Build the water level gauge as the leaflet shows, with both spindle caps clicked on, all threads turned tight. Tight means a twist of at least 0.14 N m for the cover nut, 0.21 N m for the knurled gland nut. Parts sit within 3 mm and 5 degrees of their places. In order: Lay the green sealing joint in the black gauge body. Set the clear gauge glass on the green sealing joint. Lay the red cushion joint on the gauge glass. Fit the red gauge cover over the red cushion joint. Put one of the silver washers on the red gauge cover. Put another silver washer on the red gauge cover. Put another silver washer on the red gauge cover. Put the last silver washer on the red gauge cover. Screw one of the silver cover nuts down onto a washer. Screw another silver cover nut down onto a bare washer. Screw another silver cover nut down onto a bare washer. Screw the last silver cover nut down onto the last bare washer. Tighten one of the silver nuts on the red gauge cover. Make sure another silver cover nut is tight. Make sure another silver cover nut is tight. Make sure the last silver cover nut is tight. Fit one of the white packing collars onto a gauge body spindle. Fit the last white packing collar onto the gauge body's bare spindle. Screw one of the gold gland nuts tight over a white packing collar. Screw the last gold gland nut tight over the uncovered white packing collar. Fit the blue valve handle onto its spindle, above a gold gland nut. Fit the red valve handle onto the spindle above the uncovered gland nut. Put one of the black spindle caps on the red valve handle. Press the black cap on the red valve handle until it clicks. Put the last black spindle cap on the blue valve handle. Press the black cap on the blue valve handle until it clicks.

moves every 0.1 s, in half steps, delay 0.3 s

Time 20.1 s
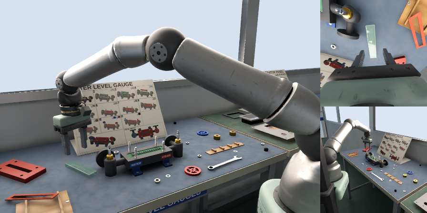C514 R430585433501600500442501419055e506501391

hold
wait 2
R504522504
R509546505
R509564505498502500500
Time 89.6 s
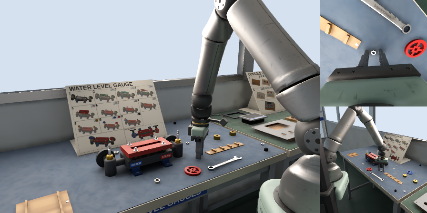C514 R540604460500600500464500407028e549470410

hold
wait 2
R498480500
R494456499500496500500
R481430494500488500500
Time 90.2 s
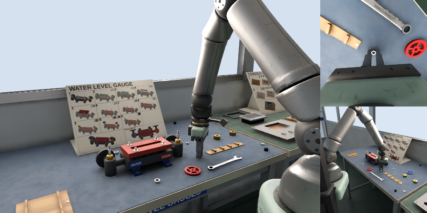C514 R540604460500600500464500407012e549470410

R467418489500480500500
R448422481500470500500
R436438476498462500500
R440458479498464500500
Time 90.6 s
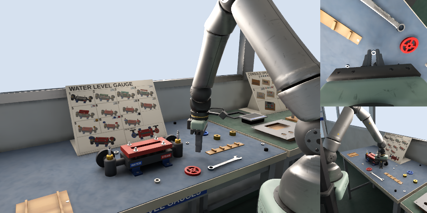C514 R538595459500600500468500405012e551465404

R454476484500472500500
R467486487500480500500
R473492490500484500500
R463490487500476500500
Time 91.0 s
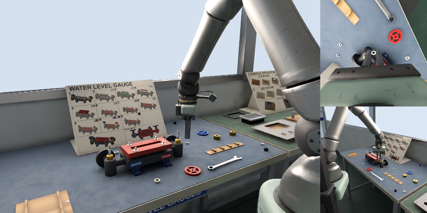C514 R525581455500600500493500400012e553460395

R446484481500468500500
R436486478500462500500
R438492478500462500500
R456504484500474500500
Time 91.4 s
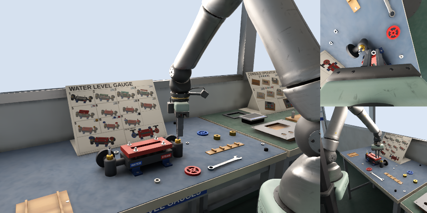C514 R518578452500600500510500401012e552460393

R477514492500486502500
R492512497
hold
R500500500
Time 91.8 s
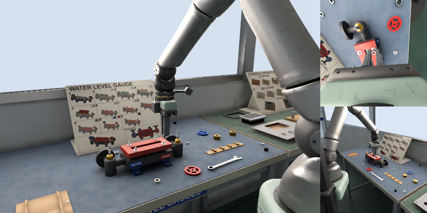C514 R505576448501600500535500406012e549461392

hold
hold
hold
hold
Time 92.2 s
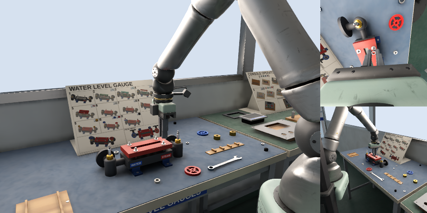C514 R504578447500600500537500407012e548461393

R500510500
R500518500
R500520500
R500516500
R500508502
R498504502
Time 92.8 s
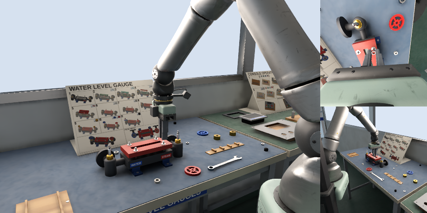C514 R504580447500600500537500407012e547462394

hold
R498502498
R500502498
R502502500
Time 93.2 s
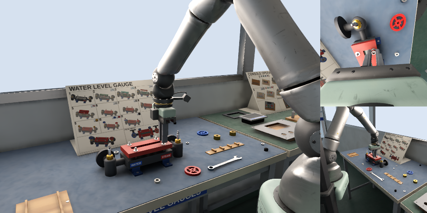C514 R504582447500600500537500407012e546463395

hold
R502500502
hold
R500500500500500498500
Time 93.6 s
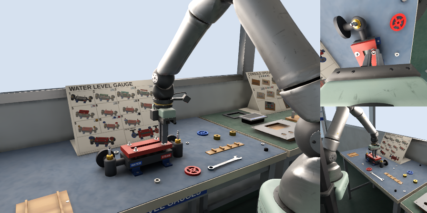C514 R504583447500600500537500407012e546463395

hold
hold
R500504500
R500506500500506500500
R500504502500534500500
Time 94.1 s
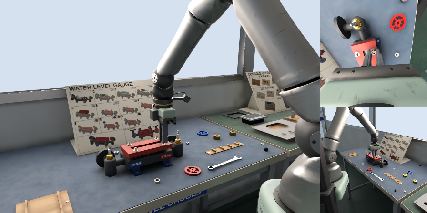C514 R504583447500600500537500407012e546463395

R500504502500566500500
R500504502500592500500e474506478
R500504500500610500500
R500504500502616498500
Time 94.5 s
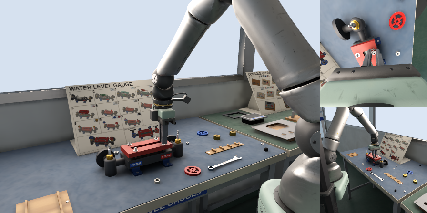C514 R504583447500600500527500404012e545464394

R500504500500616498500
R500504500500616500500
R500504500500618500500
R500504500500616500500
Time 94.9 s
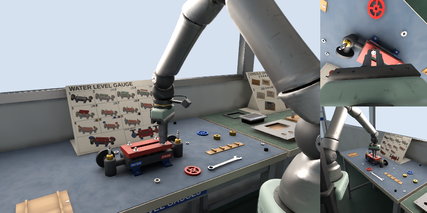C514 R504583447500600500451500413012e540465389

R500504500500616500500
R500504500500616500500
R500504500500616498500
R500504500500616498500e459524468
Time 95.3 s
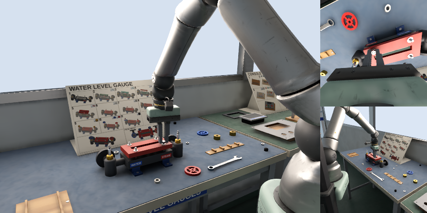C514 R504583447500600500402500482012e534467384

R500504500502618500500
R500504500502618500500
R500504500500614500500
R500504500500604500500
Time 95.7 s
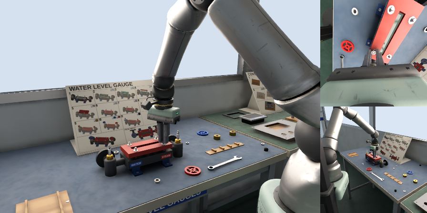C514 R504583447500600499424500565012e527470379

R500504500500590498500
R500504500500572498500
R500504500500552500510
R500504500500528500509
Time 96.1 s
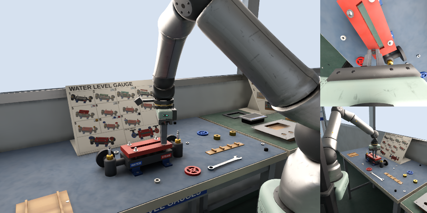C514 R504583447500600500499500600012e519476373

hold
R498498500502502500500
R500498500502496500500
R500500500500466500500
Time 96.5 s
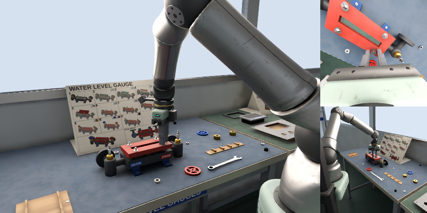C514 R504584447500600499538501593021e516479370

R500500502498432500500
R500500502500408500500e524480520
R500500500500392500500
R500502498500386500500
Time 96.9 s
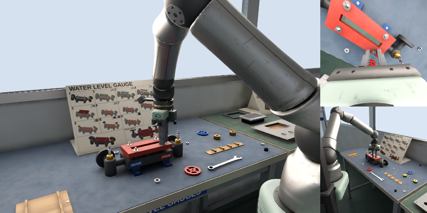C514 R504584447500600500528500596021e517478371

R500500500500386500500
R500500500500384500500
R500500500500384500500
R500500500498386500500
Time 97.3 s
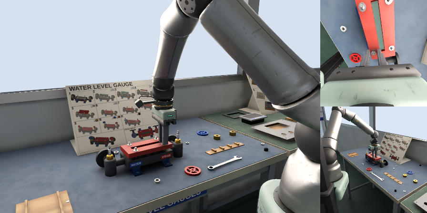C514 R504584447500600500452500588021e523473376

R500500500498386500500
R500500502500384500500
R500500500500386500500
R500500498500386500500e522490520
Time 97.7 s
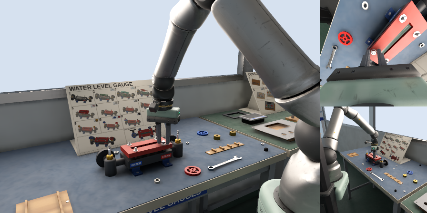C514 R504584447500600500402500518021e531468382

R500500500500386500500
R500500500500384500500
R500500500500386500500
R500502500498386500500
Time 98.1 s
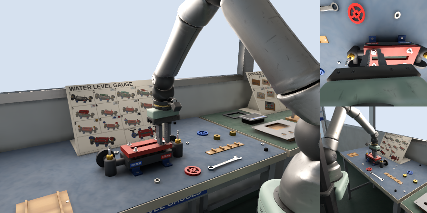C514 R504584447500600500423500436021e537466388

R500502500498386500500
R500500500500386500500
R500498500500384500500
R500500500500386500500
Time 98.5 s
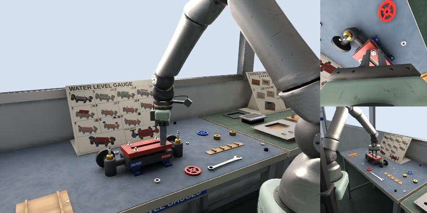C514 R504584447500600500502500400021e543464393

R500502500500388500500
R500500500500398500500
R500500500498412500500
R500500500498430500500
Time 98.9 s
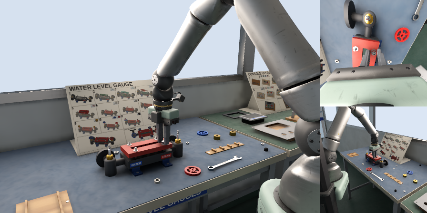C514 R504584447501600500578500438021e548464398

R500502500500450502479e506500503
R500500500500474502500
R500500498500492500500
hold
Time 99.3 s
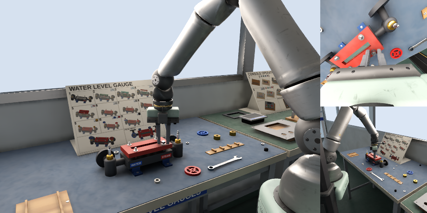C514 R504584447501600500600499501021e552464402

hold
hold
R500500500500534500500
R500500498500570500500
R500500498500592500500
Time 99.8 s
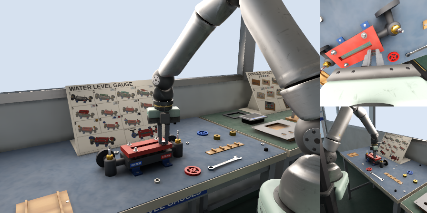C514 R504584447500600500599500513012e553464402

R500500498500604500500
R500500498500610500500
R500500500500610500500
R498500500500610500500
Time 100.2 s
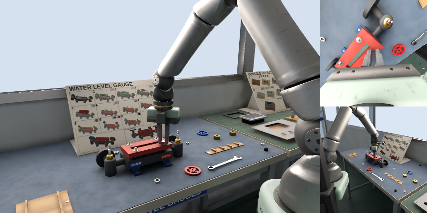C514 R504584447500600500595500469012e550464400

R498500500500612500500
R498500500500612500500
R498500500500610500500
R498500500500610500500
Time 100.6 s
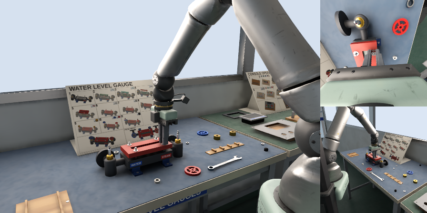C514 R504584447500600500540500408012e545464395

R498500502500612500500
R498500502500610500500
R498500502500610500500e467512471
R498500502500612500500
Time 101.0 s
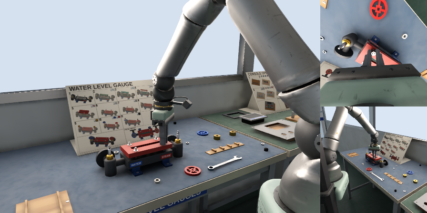C514 R504584447500600500457500410012e540465391

R498500502502610498500
R500500502500610498500
R500500502500612500500
R500498502502612500500
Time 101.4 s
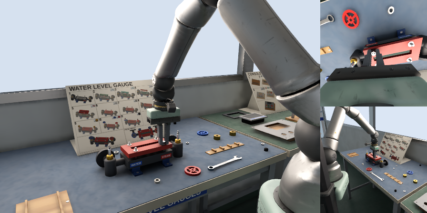C514 R504584447500600500404500474012e534467385

R500498502502610500500
R500498502502610500500
R502498502500610500500
R502498502500598500500
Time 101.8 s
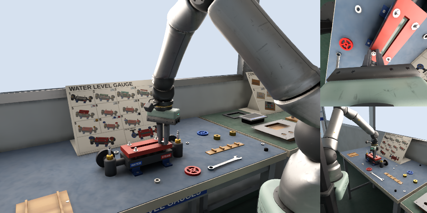C514 R504584447500600500417500555012e527470379

R502498502500584498500
R502498502500568498500e472522480
R502498502502550498510
R502498500502526500509
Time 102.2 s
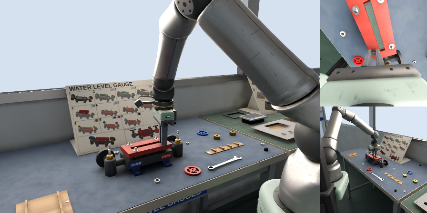C514 R504584447499600500483500599012e521475374

R502498500500508500500
hold
R500502500500494498500
R500502500500464500500
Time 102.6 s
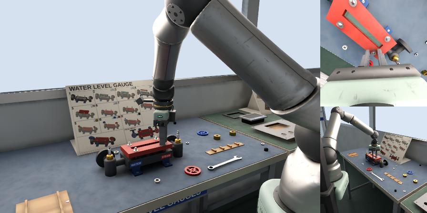C514 R504584447500600500521500598021e517478371

R500500500500432500500
R500500500500408500500
R500500500500392500500
R500500500500386500500
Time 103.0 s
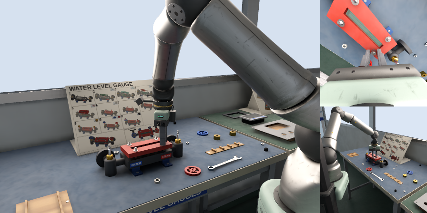C514 R504584447500600500510500599021e517477372

R500498500500386500500
R500498500498386500500
R500500500498384500500
R500500500500384500500e528486522
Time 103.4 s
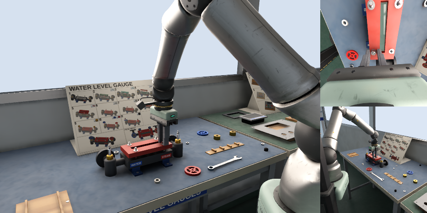C514 R504584447500600500437500578021e525472377

R500500500500386500500
R500500500500386500500
R500500500500386500500
R500500500500384500500
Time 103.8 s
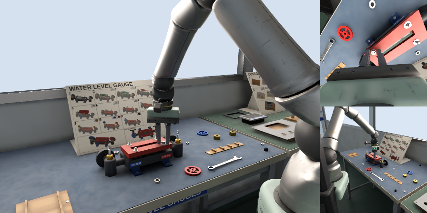C514 R504584447500600500400500500021e532468383

R500500500498386500500
R500498500498386500500
R500500500500386500500
R500500500500384500500
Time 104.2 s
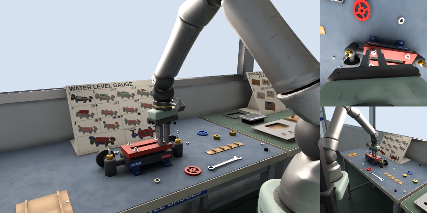C514 R504584447500600500436500423021e538465389

R500500500500384500500
R500500500500386500500
R500500500500386500500e520498518
R500500500498386500500
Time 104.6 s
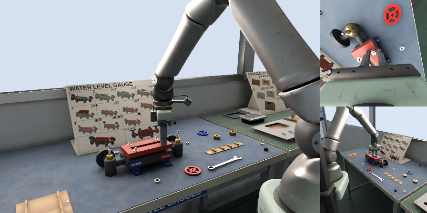C514 R504584447501600500519500402021e544464394

R500500500498388500500
R502500500500398500500
R500500500500412502500
R500500500500430502500
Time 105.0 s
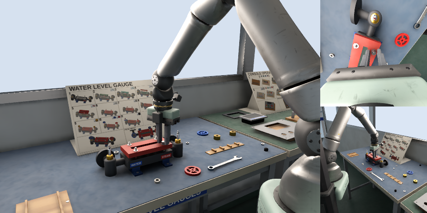C514 R504584447500600500588500452021e549464399

R500500500500450500479
R500500498500474500500
R500500500500492500500
hold
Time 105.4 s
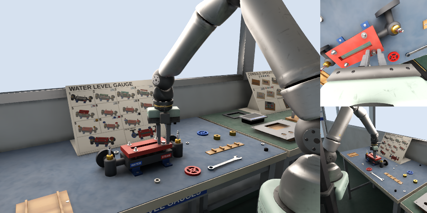C514 R504584447500600500598500518021e553464403

hold
hold
R500500500500534500500
R500502500500570500500
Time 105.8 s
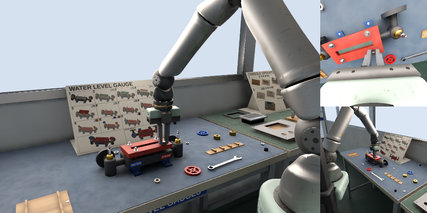C514 R504584447500600500595500530012e554464403

R500502500500594500500
R500500500500608500500
R500500500500612500500
R500500500500614500500e472502474
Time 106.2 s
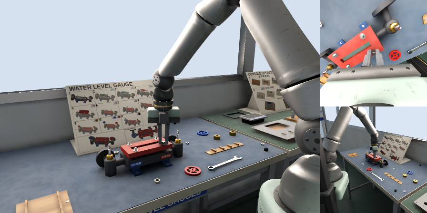C514 R504584447500600500600500495012e553464402

R500500500500614500500
R500500500500614500500
R500500500500614500500
R500500500500614498500
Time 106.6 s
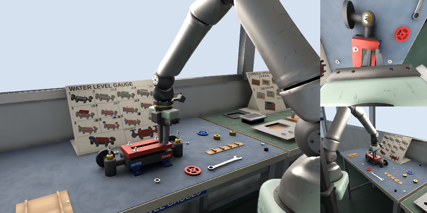C514 R504584447500600500561500421012e547464397

R500500500500614498500
R500500500500614500500
R500500500500614500500
R500500502500614500500
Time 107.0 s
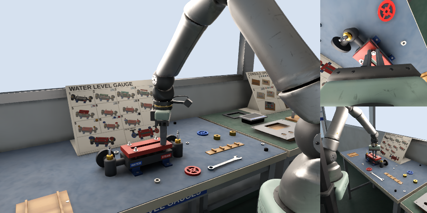C514 R504584447500600500478500402012e542464392

R500500502500614500500e467512471
R500500502500614500500
R500500502502614498500
R500500502500614498500
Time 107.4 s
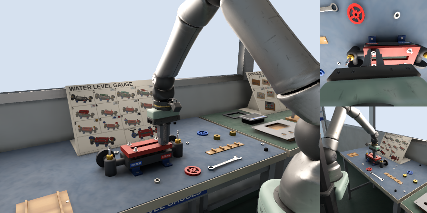C514 R504584447500600499411500454012e537466387

R500500502500614500500
R500500502502612500500
R500500502502614498500
R500500502500612498500
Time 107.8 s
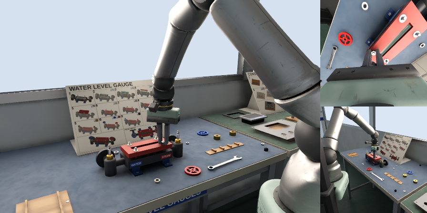C514 R504584447500600499408500540012e529469381

R500500502502602500500
R500500502502588500500
R500500502500568500500
R500500502500550500510e480516484
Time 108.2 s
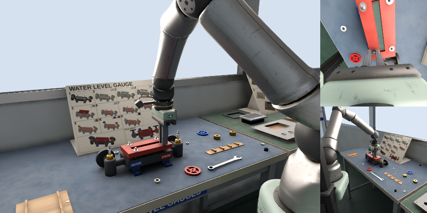C514 R504584447500600499470501595012e522474376

R500500502502528500509
hold
hold
R500500498498492498500
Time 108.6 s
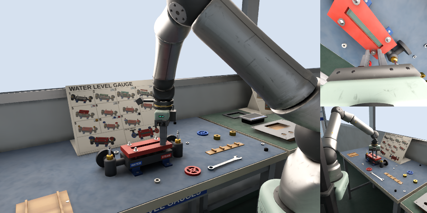C514 R504584447500600500517500599022e517478372

R500500498498464498500
R500500500500434500500
R502500500500408502500
R500500500500392500500
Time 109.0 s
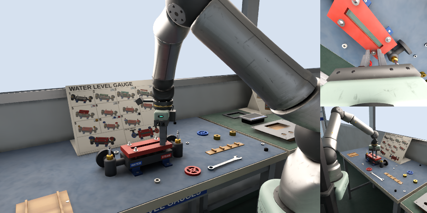C514 R504584447501600500512500599021e517478371

R500500500500386500500
R500500500500384500500
R500498500500386500500
R500500500498386500500
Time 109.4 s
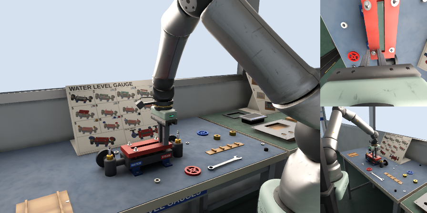C514 R504584447500600500443500582021e523473376

R500500500498384500500
R500500502500384500500e526488522
R500500500500386500500
R500500498500386500500
